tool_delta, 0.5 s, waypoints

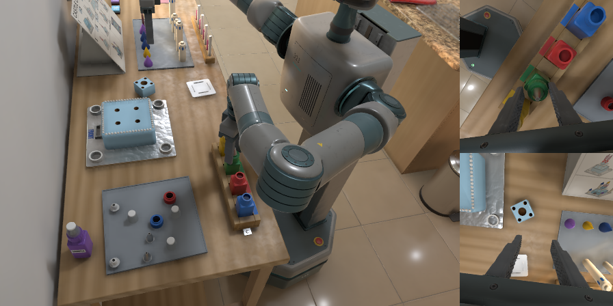R -231 699 1150, 0 100 0, -20 0 98, 56. L 84 806 695, 1 100 0, -52 0 -85, 48. Base. Camera 1767, 7 75 65, 100 -9 0

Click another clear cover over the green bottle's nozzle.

R500500500500500500500 L498511456499500498500 B500500500
